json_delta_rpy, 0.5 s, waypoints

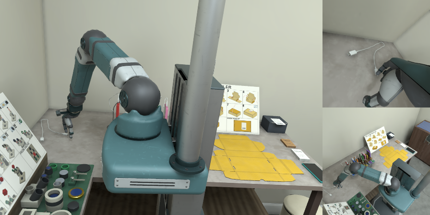R 390 -534 37, -5 11 -99, 49 -86 -13, 45, tips 16 5 123, 15 86 122, 7 43 74. Base. Camera 90 731 707, -12 -92 -37, -99 9 10

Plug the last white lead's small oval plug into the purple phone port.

{"arm": {"position": {"x": -15.1, "y": -67.9, "z": 4.7}, "rotation": {"roll": 0.9, "pitch": -19.7, "yaw": -26.7}, "grip": 0.19, "thumb": {"thumb_x": 0.8, "thumb_y": 17.4, "thumb_z": -16.1}, "index": {"index_x": 1.3, "index_y": -17.0, "index_z": -14.4}, "middle": {"middle_x": 0.0, "middle_y": 0.3, "middle_z": -0.6}}, "base": {"forward": 0.1, "left": 0.0, "turn_left": 0.0}}
